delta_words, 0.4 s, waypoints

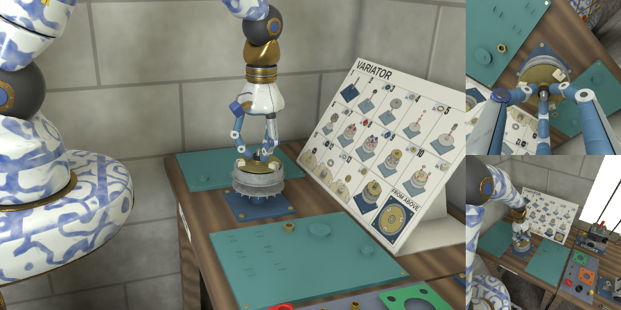R 54 344 809, 0 100 0, -46 0 89, 22, tips 0 -18 146, 17 10 146, -16 10 146. Base. Camera 1265, 0 40 92, 100 0 0

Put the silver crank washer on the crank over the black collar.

R up 7 open 5t500498500i502501501m497501500 B500500500
